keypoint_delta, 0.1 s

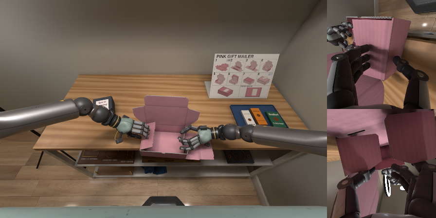R 99 640 335, -93 35 9, -15 -14 -98, 34, tips 0 -23 142, 23 57 147, 0 29 146, -23 29 146. L -109 631 337, 72 69 -6, -69 72 5, 50, tips 0 35 145, 23 -33 147, 0 -33 147, -23 -33 147. Base. Camera 718, 0 78 63, 100 0 0

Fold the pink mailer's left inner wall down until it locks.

R502509499497497479503503522t500512497i500490502m500491499r500491499 L501501501502496500496503500t500499500i500500500m500501500r500500500 B500500500
